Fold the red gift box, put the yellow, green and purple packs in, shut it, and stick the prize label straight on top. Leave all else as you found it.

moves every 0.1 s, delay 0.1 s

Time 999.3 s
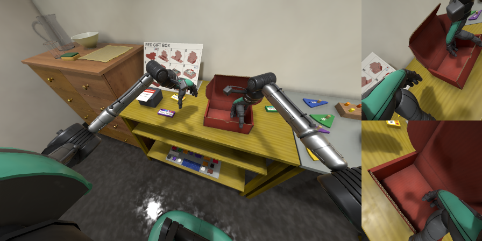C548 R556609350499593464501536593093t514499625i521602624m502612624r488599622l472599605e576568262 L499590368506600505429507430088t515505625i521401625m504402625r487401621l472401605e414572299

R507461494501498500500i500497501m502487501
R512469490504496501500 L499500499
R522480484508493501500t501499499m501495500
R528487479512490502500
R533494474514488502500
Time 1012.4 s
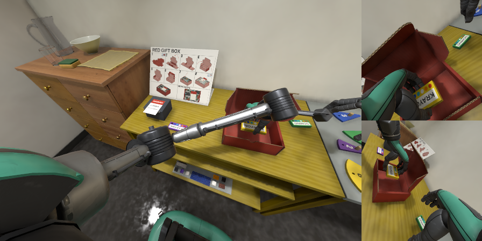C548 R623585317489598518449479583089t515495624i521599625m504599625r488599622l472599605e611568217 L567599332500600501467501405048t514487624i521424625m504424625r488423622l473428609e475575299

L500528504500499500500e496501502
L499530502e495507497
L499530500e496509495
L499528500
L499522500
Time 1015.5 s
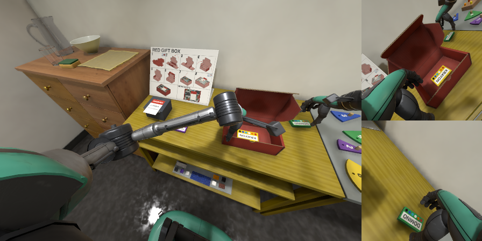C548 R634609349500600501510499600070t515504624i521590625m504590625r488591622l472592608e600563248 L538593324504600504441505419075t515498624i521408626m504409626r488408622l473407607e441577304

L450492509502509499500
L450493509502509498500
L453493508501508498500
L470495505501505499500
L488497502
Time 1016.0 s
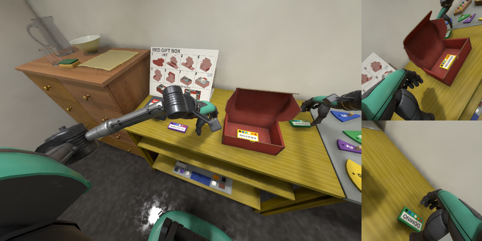C548 R634609349500600501510499600070t515504624i521590625m504590625r488591622l472592608e600563248 L513590328508599507430510430075t515498624i521408626m504409626r488408622l473407607e410570299

hold
hold
hold
hold
hold
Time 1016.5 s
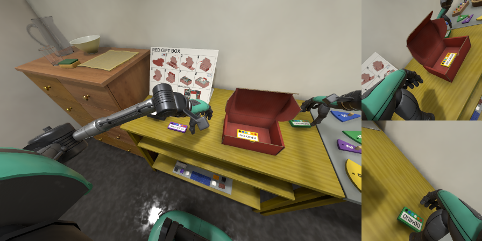C548 R634609349500600501510499600070t515504624i521590625m504590625r488591622l472592608e600563248 L510589329508599507429511431075t515498624i521408626m504409626r488408622l473407607e407568298

R500499500
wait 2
R497509501500501500500t500505500i500495500m500494500r500495500l500495501
R495519502t500510500i500490500m500490500r500489500l500490501
R496525501500501500500t500508500i500497500m500498500r500494500l500495501
R499521501t499500500i501500500m500499500r500499500l500499500
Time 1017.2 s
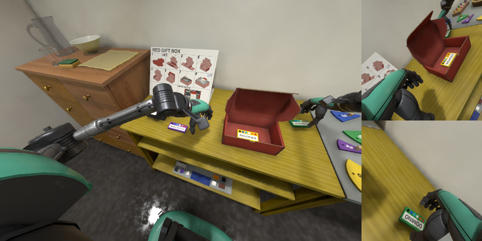C548 R633612350500600501510499599061t515509625i521585626m504585625r488586622l472587609e599564248 L510589329508599507429511431075t515498624i521408626m504409626r488408622l473407607e407568298

R500518500t500502500i500497500m500497500r500498500l500498500
R500515500t500509499i500493500m500496500
R500510499t500501500i500499500m500499500r500498500l500499500
Rt500503500i500498500m500498500r500499500l500499500
Rt500498500i500501500
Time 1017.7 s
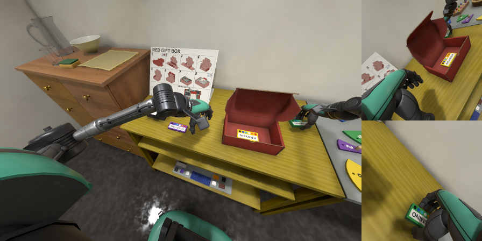C548 R633621350500600502511498599049t515516624i521579626m504581625r488581622l472583609e596566250 L510589329508599507429511431075t515498624i521408626m504409626r488408622l473407607e407568298

Rt500497500i500499500l500499500
hold
R500501499t500504500i500495500m500495500r500495500l500496500
R500499499
Ri500495500m500495500r500495500l500496500
Rt500504500i500494500m500495500r500495500l500496500
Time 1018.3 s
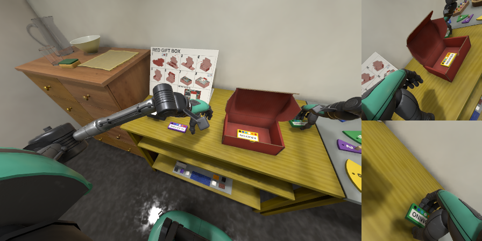C548 R633621350500600501511499599043t515517624i521576626m504576625r488577622l473579609e597566249 L510589329508599507429511431075t515498624i521408626m504409626r488408622l473407607e407568298

R500499500t500503500i500494500m500495500r500495500l500496500
Rt500503500i500494500m499495500r500495500l500496500
Rt501500500i500499500m499500500r500494500l500495500
Rt500506499i500497499m500500499r500495500l500494500
Rt500511498i500495498m500499499
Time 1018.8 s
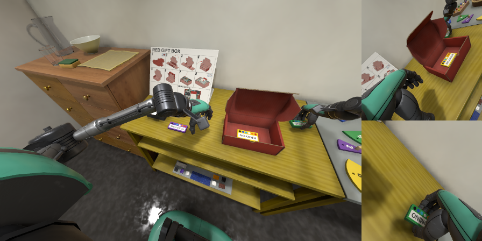C548 R633621350500600501511499599036t515519624i521571626m504571625r488570622l473573609e597566249 L510589329508599507429511431075t515498624i521408626m504409626r488408622l473407607e407568298

R500499500t500514497i500493498m500497499r500498499
R500496500
R500491500t500513498l500499500
R500482500i500493499
R500472500r500498500
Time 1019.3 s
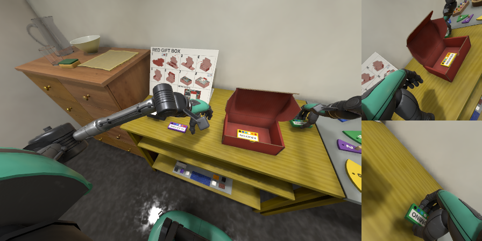C548 R633619350500600501511499599034t516521624i521570625m504570625r488569622l473568609e597566249 L510589329508599507429511431075t515498624i521408626m504409626r488408622l473407607e407568298

R500464500t499512498
R500459500
R500466500
R499482500
hold
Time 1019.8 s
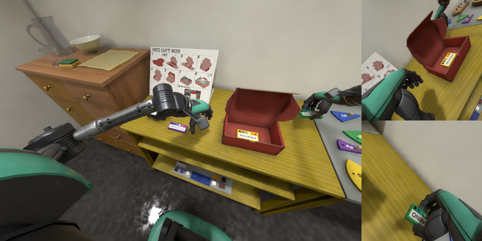C548 R633603350501600502511498599034t515521624i521570625m504571625r487570622l473568609e600562248 L510589329508599507429511431075t515498624i521408626m504409626r488408622l473407607e407568298

R500500500
hold
R498497498
R491489490
R483481479e514510471
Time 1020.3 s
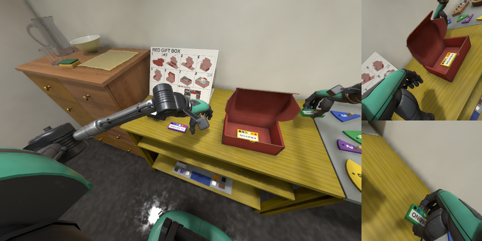C548 R633601350500600501511498599034t515521624i521570625m504571625r487570622l473568609e600562247 L510589329508599507429511431075t515498624i521408626m504409626r488408622l473407607e407568298

R474484468500502501500 L500500499
R466492460500504501500
R462499455500504501500
R462500454499504500500
R463500455499504501500
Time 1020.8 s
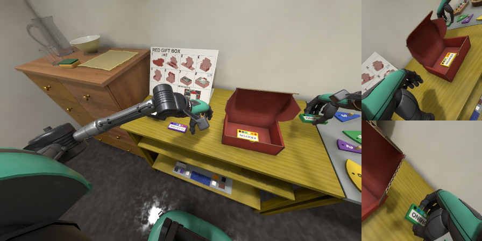C548 R620596334501600503515497599034t515521624i521570625m504571625r487570622l473568609e607570228 L510589329508599507429511431075t515498624i521408626m504409626r488408622l473407607e407568298

R462500456499505501500
R461500458499505501500
R461500463499504501500
R460500475499501501500
R458501487499498500500
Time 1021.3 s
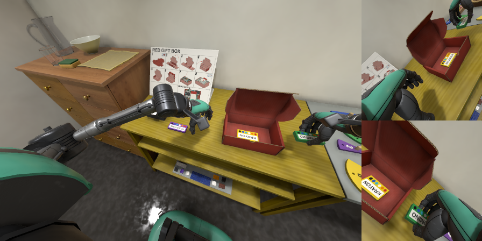C548 R601596313501600502523498597034t515521624i521570625m504571625r487570622l473568609e610571207 L510589329508599507429511431075t515498624i521408626m504409626r488408622l473407607e407568298

R455501501499495500500
R454502512499492501500
R456501521500490501500
R459501525500491500500
R466501528500498500500
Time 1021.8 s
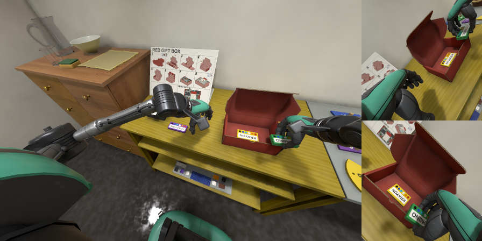C548 R579597314500600501514499599034t515521624i521570625m504571625r487570622l473568609e606577214 L510589329508599507429511431075t515498624i521408626m504409626r488408622l473407607e407568298

R473502531500505500500
R482502534500511500500
R488503535501514500500r501497499
R493506530501513500500
R496511522501509500500
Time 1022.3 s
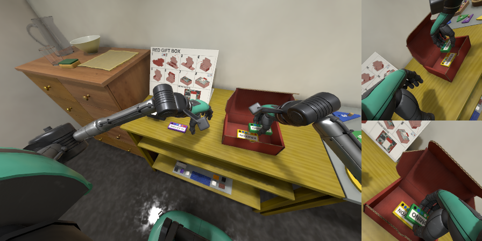C548 R567598330500600501522499597034t515521624i521570625m504571625r488570622l473568609e595581233 L510589329508599507429511431075t515498624i521408626m504409626r488408622l473407607e407568298

R499519512500505500500e494502506
R501526505
R501529500
R500528499
R500522499
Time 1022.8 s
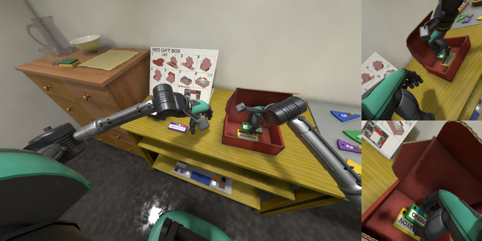C548 R566608336500600501531499595034t515521624i521570625m504571625r488569622l473568609e591583236 L510589329508599507429511431075t515498624i521408626m504409626r488408622l473407607e407568298

R500517500
R500509500
hold
R500499500
hold
hold
